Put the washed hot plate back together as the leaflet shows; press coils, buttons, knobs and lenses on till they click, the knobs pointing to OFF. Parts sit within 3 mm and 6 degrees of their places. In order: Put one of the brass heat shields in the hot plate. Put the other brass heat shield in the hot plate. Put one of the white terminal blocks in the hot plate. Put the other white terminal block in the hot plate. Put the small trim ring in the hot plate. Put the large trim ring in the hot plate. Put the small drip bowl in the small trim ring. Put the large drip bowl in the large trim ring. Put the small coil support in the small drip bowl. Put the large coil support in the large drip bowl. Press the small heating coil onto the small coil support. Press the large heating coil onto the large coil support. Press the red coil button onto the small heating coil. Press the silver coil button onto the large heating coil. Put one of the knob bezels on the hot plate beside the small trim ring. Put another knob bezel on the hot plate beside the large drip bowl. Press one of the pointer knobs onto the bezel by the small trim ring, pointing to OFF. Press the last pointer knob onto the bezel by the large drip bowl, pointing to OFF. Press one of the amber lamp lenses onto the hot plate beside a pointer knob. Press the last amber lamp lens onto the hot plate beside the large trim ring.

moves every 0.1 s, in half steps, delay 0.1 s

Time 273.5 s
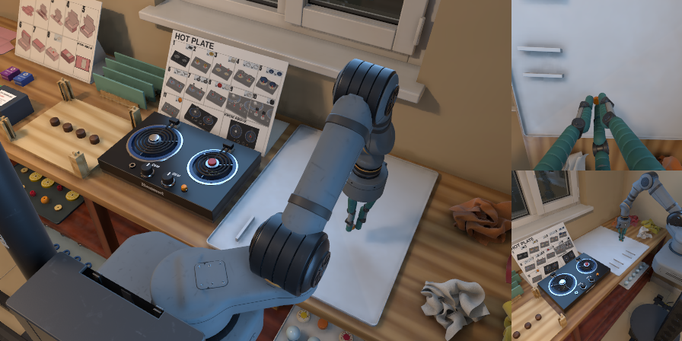C545 R557728434501600500474500597014e538604405

R401474533
R401476535
R399476534
R401476535e438488514
R399476536
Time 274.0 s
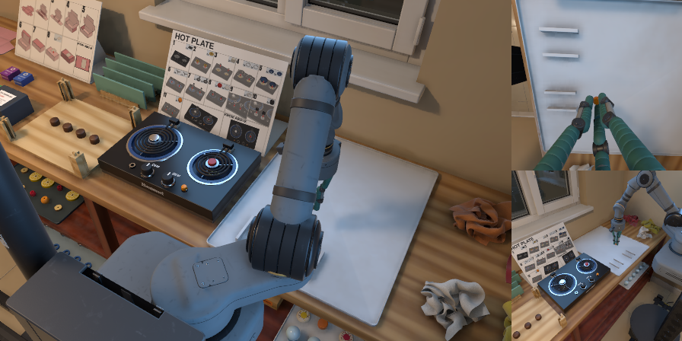C545 R530720443501600500475500597014e520598410

R399478534
R401480535
R400482537
R400482537
R399482536
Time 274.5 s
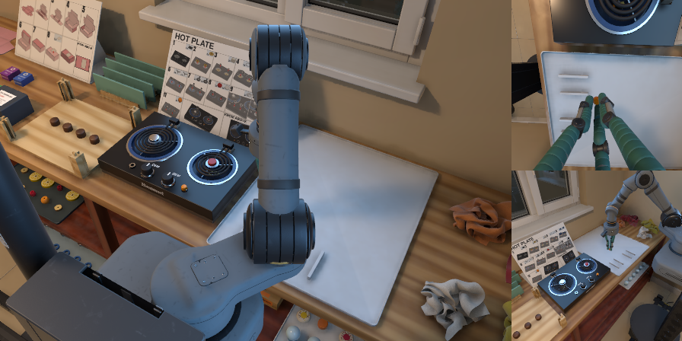C545 R503715453501600500475500597014e503596415

R399484536
R401484535
R399486536
R399488536
R399490536
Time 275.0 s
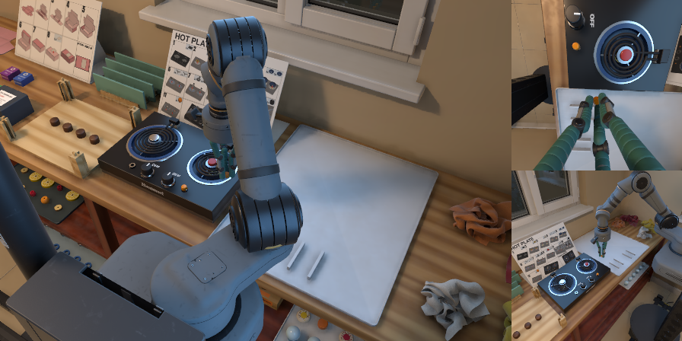C545 R476710463501600500475500597014e485597422

R399492536
R397492536
R399496536
R399498536
R399502536
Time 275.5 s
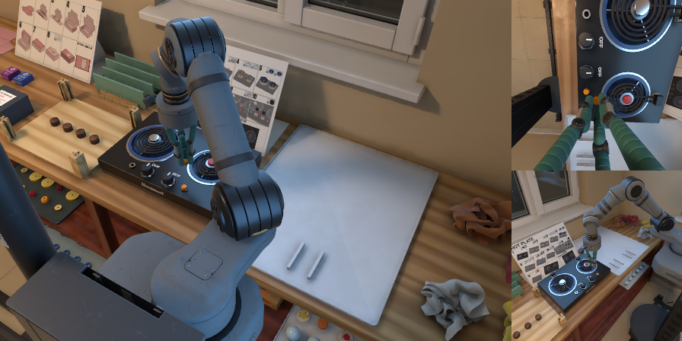C545 R448708473501600499475501597014e467603430

R399506536
R399512534
R401522535502498502500
R407532534
R429540528
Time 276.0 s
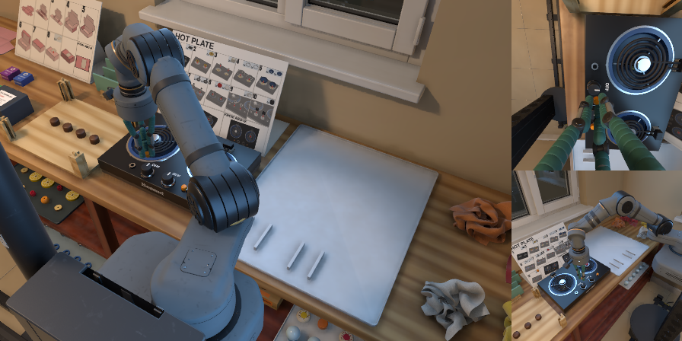C545 R421712483500600499474501597014e447616438

R451544520
R473536511e482538508
R491526506
R500518502
R500512500
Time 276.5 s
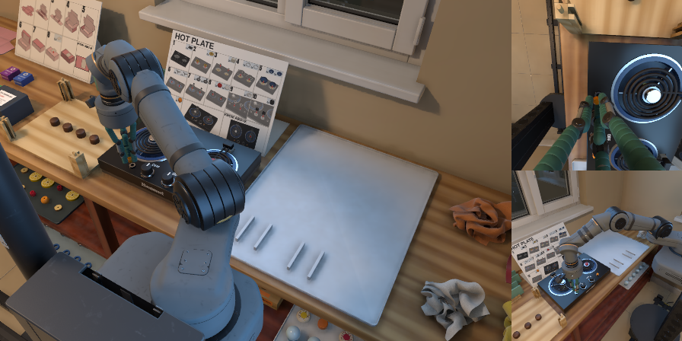C545 R411721486500600500474500597014e441625441

hold
R500502500
hold
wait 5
R502502502
R501504504
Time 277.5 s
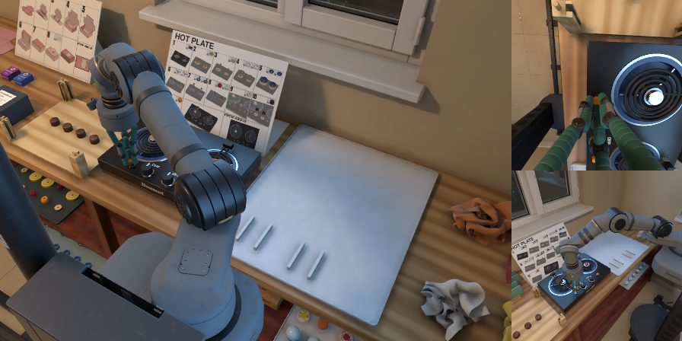C545 R411723486500600500474500597014e441625441

R501506504
R502506502
R502506502
R500508500
R500510500
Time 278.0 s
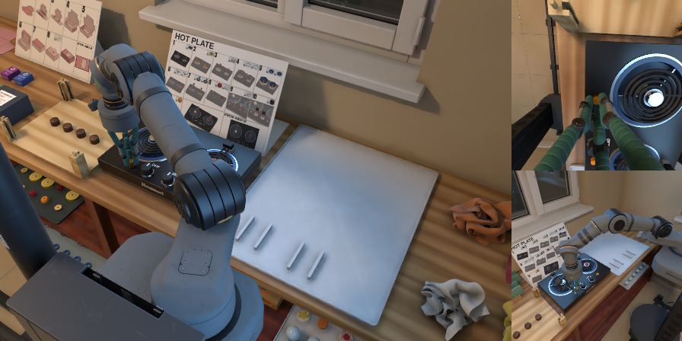C545 R411724487500600500474500597014e441627442

R500510500
R500508500
R500508500
hold
R500502502
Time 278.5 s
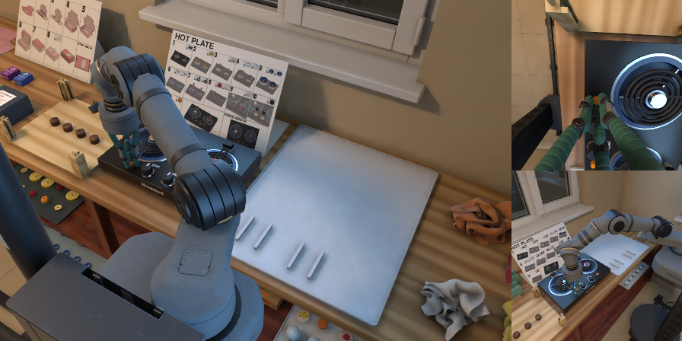C545 R411726487500600500474500597014e440627442

hold
hold
hold
hold
hold
R500502500500500500514
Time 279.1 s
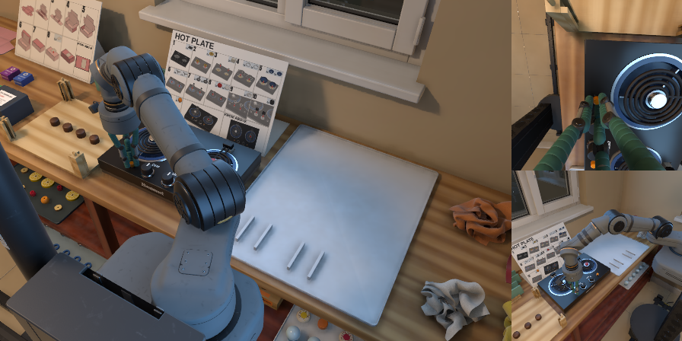C545 R411726487500600500474500597014e440627442

R500502500500500500512
hold
hold
R500498500
hold
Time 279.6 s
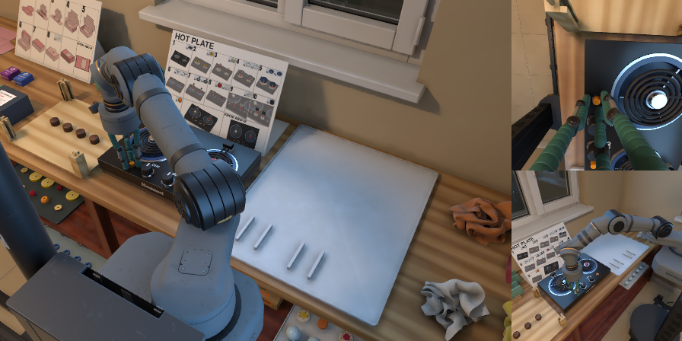C545 R411726487500600500474500597026e440627442

hold
R500498500500500500540
R503484496500500500540
R504466489500500500540
R508444479500500500539
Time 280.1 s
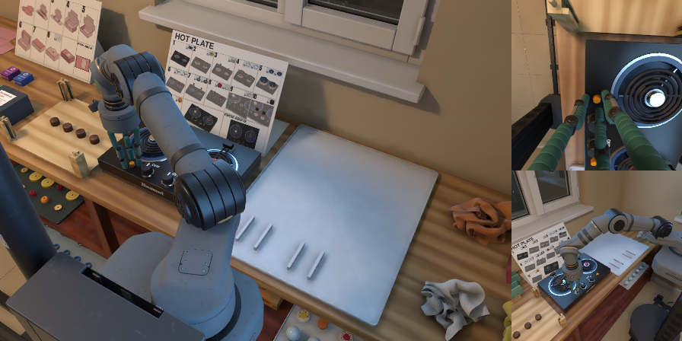C545 R412722486500600500474500597038e441624441

R514428470
R518420465
R518418463
R516418461
R516424462
